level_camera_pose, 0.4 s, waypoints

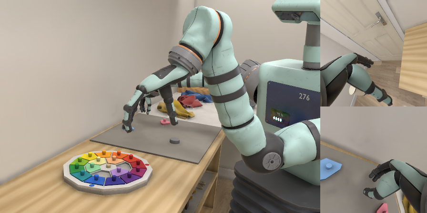R -41 418 1558, 0 100 -1, -58 0 82, 26, tips 12 20 104, 20 59 105, 5 59 105. L -3 177 581, 0 100 0, 87 0 49, 81, tips 13 10 103, 18 -89 104, 3 -89 105. Base. Camera 504, 2 24 97, 100 -8 0
R490604639500600499442500582026t500500500i500500500m500500500 L499544395500600500587500549081t500500500i500500500m500500500 B500500500

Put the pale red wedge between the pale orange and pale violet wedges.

R511608654500600499486501599026t500499500m500499500
